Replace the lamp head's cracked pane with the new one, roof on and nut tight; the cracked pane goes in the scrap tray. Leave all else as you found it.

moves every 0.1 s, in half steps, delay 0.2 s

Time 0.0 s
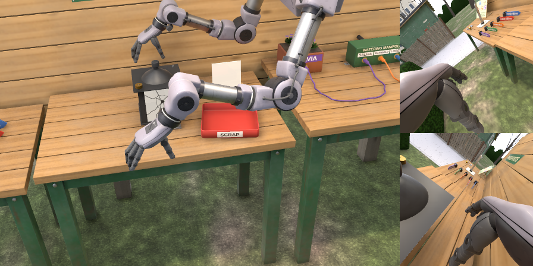C534 R437699689500600500401500483096t515488623i526605624m505606625r484606622l460602603e537675695 L456693506500600500599500517096t515512623i526395624m505394625r484394622l460398603e552663540

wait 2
Rr501490501l500498501
Rr504458494l505476507
Rr505436467l511447495
Rr504447447l512439467
Rr501476456l508460453
Rr500496477l502488464
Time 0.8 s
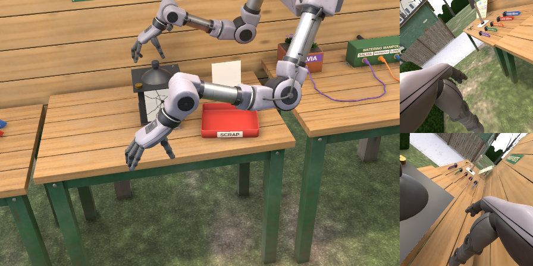C534 R437699689500600500401500483096t515488623i526605624m505606625r488564615l466577610e537675695 L456693506500600500599500517096t515512623i526395624m505394625r484394622l460398603e552663540

Rr500499493l499501484
Rr500500495l500501494
R500496500 L500496500
R500484500e500484500 L500484500e500484500
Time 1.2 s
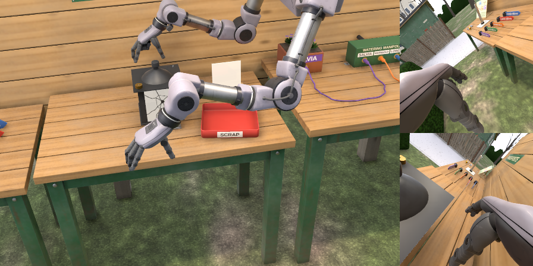C534 R437699689500600500401500483096t515488623i526605624m505606625r489540571l473537564e537675695 L456693506500600500599500517096t515512623i526395624m505394625r484394622l460398603e552663540

R500466500l500500499e500466500 L500466500e500466500
R498452501e498454501 L499452498e500454500
R500446500e496454500 L500446500e499454498
R500452500e497456499 L500452500e499456498
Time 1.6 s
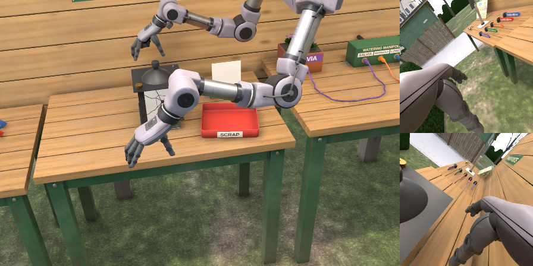C534 R437695689500600500401500483096t515488623i526605624m505606625r489540566l473537560e537672695 L456689506500600500599500517096t515512623i526395624m505394625r484394622l460398603e552660539

R500456500e500458500 L500456500e500456500
R500458500e500458500 L500458500e500458500
R500460500e500458500 L500460500e500458500
R500458500e500458500 L500458500e500458500
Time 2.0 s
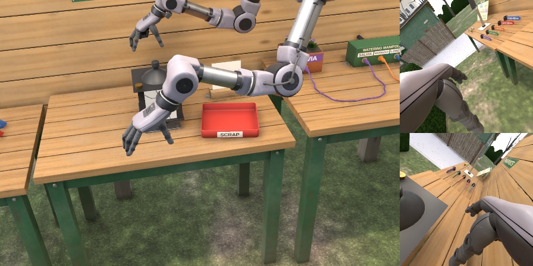C534 R437684689500600500401500483096t515488623i526605624m505606625r489540566l473538560e537662695 L456679506500600500599500517096t515512623i526395624m505394625r484394622l460398603e552650539

R500462500e502458499 L500462500e501458502
R500476500e504462500 L500476500e502464503
hold
R502500499 L501500502
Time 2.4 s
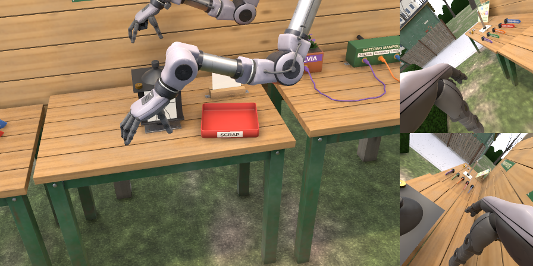C534 R437675689500600500401500483096t515488623i526605624m505606625r489540566l473538560e537653695 L456670506500600500599500517096t515512623i526395624m505394625r484394622l460398603e552641539

hold
hold
hold
R496492509500502500500t500502501i500498501m500498500
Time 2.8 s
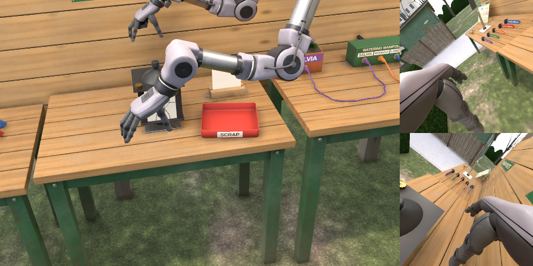C534 R437675689500600500401500483096t515488623i526605624m505606625r489540566l473538560e537651695 L456669506500600500599500517096t515512623i526395624m505394625r484394622l460398603e552639540

R490484522500504500500t500506501i499495501m500494500
R480478541500508500500t500509501i499491501m500491500
R473478557500510500500t500510501i499490500m500489500
R470484565500510500500t500510500i499490500m500489500
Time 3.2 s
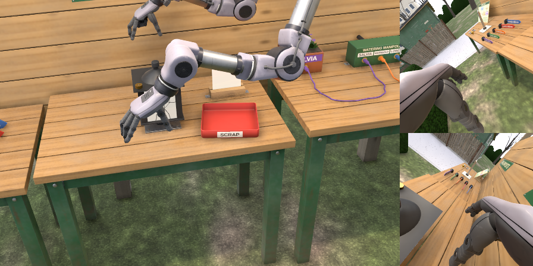C534 R436673691500600500401500484096t515490624i526603625m505604625r489540566l473538560e536650697 L456669506500600500599500517096t515512623i526395624m505394625r484394622l460398603e552639540

R473494566500508500500t500511500i499490500m500489500
R480504550500506500500t500511500i499490500m500489500
R489508529t500506500i500497500m500497500r500500499
R495508512501502502500t501521499i499490500m500490499r500500498l500500498
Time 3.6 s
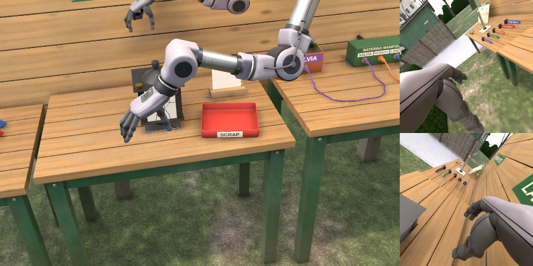C534 R430670704500600500400500491072t515503624i524590626m505591625r489540566l473538560e531646708 L456669506500600500599500517096t515512623i526395624m505394625r484394622l460398603e552639540

R499504503t500501500i500499500m500498500r500500499l500500501
Rt500503500i500498500m500497500l500500501
Rt499494500i500501499r500500501l500500501
Rt500497500 B500501500
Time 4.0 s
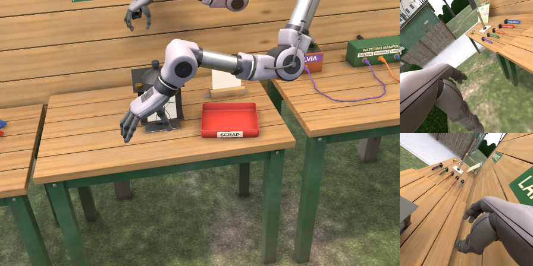C534 R429671708500600500400500493047t516519624i524581626m505581625r489540565l473538559e531645711 L456669506500600500599500517096t515512623i526395624m505394625r484394622l460398603e552639540

B500508504
B499520511
Ri500500501 B499535519
B498548525
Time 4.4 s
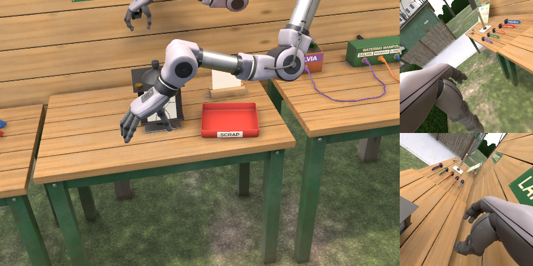C534 R429671708500600500400500493054t515513624i524582625m505582625r489540566l473538560e531645709 L456669506500600500599500517096t515512623i526395624m505394625r484394622l460398603e553639538

B498556530
B497561533
B497561533
B497557531
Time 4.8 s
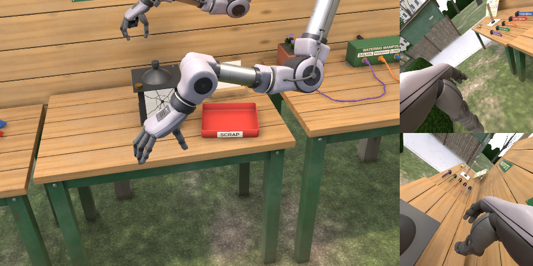C534 R428671677500600500401500486055t515512625i524582626m505582625r489540566l473538560e530645687 L470669479500600500597500524096t515512623i526395624m505394625r484394622l460398603e564639518

B498551527
B499540521
B499527514
B499512507
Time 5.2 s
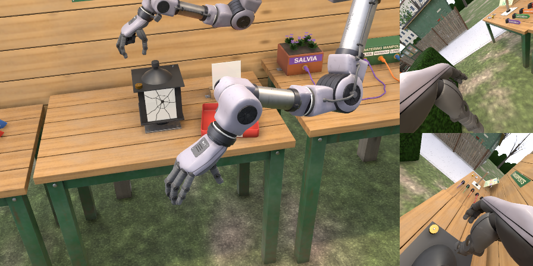C534 R431671638500600500403500477055t515512625i524582626m505582625r489540566l473538560e531645658 L491669444500600500594500533096t515512623i526395624m505394625r484394622l460398603e581639493

hold
hold
hold
hold
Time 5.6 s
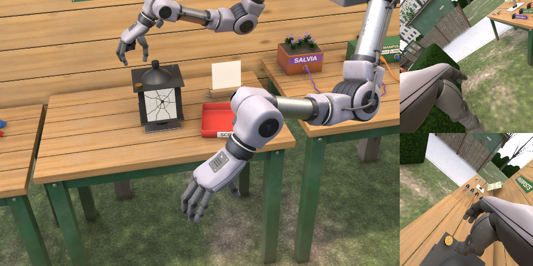C534 R433671627500600500403500474055t515512625i524582626m505582625r489540566l473538560e532645649 L498669434500600500593500536096t515512623i526395624m505394625r484394622l460398603e586639486

hold
hold
R500512500t500503500i500497500m500497500
R501530497t500505500i500495500m500495500
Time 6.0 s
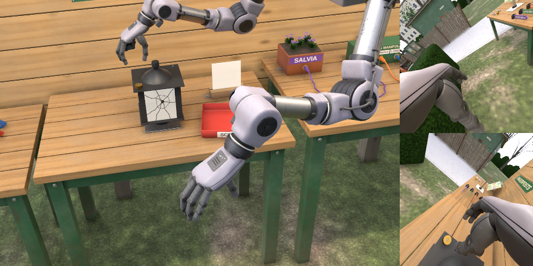C534 R432671628500600500403500474055t515512625i524582626m505582625r489540566l473538560e532645650 L497669435500600500593500536096t515512623i526395624m505394625r484394622l460398603e586639486

R501552497m500495500
R501568497t500505500i499495500m500495500
R502572499t500504500i499494500m500495500
R502568499t500504500i499494500m500495500
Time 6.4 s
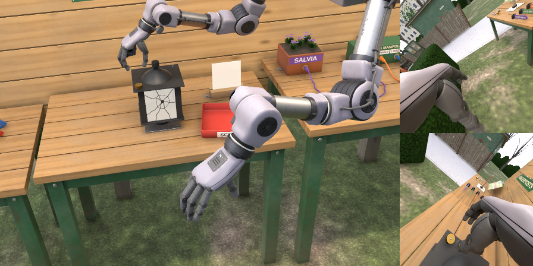C534 R432679627500600500403500474046t515516625i523577626m505577625r489540566l473538560e533646649 L497669435500600500593500536096t515512623i526395624m505394625r484394622l460398603e586639486

R502558499t500504500i499493500m500495500
R500548500t500504500i499493500m500495500
R500538500t500504500i499493500m500495500
R500530500t500505500i499493499m500495500
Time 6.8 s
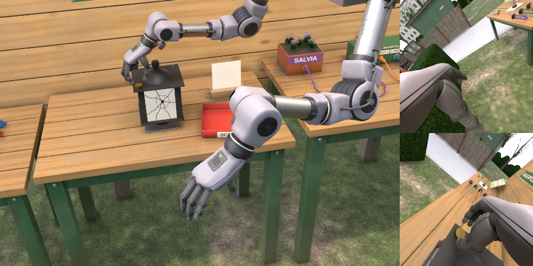C534 R433693627500600500403500474034t515521625i522569626m505571625r489540566l473538560e536648646 L497669435500600500593500536096t515512623i526395624m505394625r484394622l460398603e586639486

R500516500t500505500i499493499m500495500
R500506500t499505500i500498500m500495500
Rt500501500m500495500
Rm500498500
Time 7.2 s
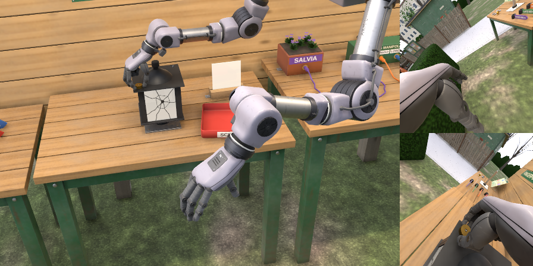C534 R432698627500600500403500474024t515525625i522563626m505565625r489540566l473538560e536648645 L497669435500600500593500536096t515512623i526395624m505394625r484394622l460398603e586639486

Rt501519495i499489497m500492497r500500499l500500499
Rt503536486i498481493m500485492r500500497l500500497
R500500500500490500500t503536485m500484492
R501500502500478500500t504538483i498480492m500482491r500500497
R501500502500462500500t505541480i498478490m500480490r500500497l500500498
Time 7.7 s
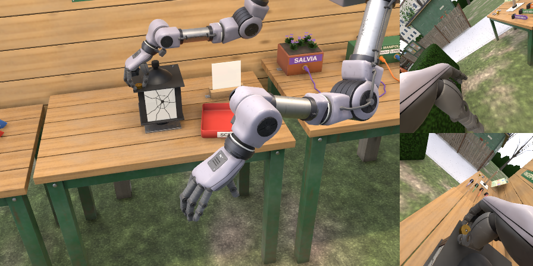C534 R433698627500600500404500473019t515528624i522561626m505563625r489540564l473538558e536648645 L497669435500600500593500536096t515512623i526395624m505394625r484394622l460398603e586639486

R501500502500448500500t505544476i498476489m500478488l500500498
R501500502499434498500r500500497l500500498
R499500503499426498500r500501497l500500498
R498500501500426500500l500501498
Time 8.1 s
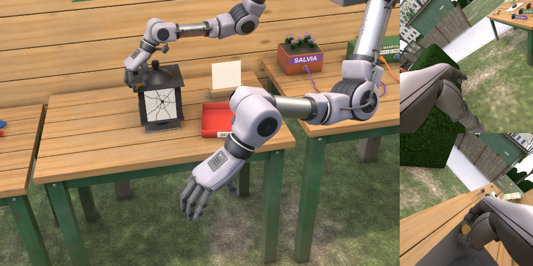C534 R433698627500600500416500445018t516529624i522561625m505563625r489540561l473538555e533646649 L497669435500600500593500536096t515512623i526395624m505394625r484394622l460398603e586639486

R498498501498430501500
R498498501498444501500r500501498l500501498
R498498501500462500500
R497498499500480500500
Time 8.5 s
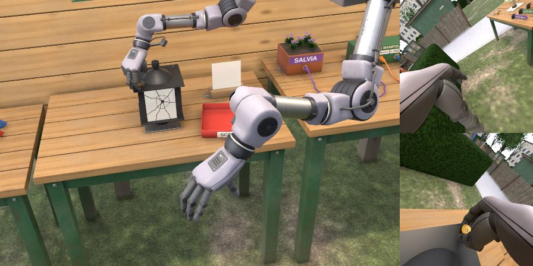C534 R433698627500600500449500414018t516529624i522560625m505563625r488541558l473538553e523640653 L497669435500600500593500536096t515512623i526395624m505394625r484394622l460398603e586639486

Rr500501499l500501499
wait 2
R497496499t502524492i499488496m500488495
R496494501t500501500i500499500m500499500r500499500l500499500
Rt500499500i500501500m500501500
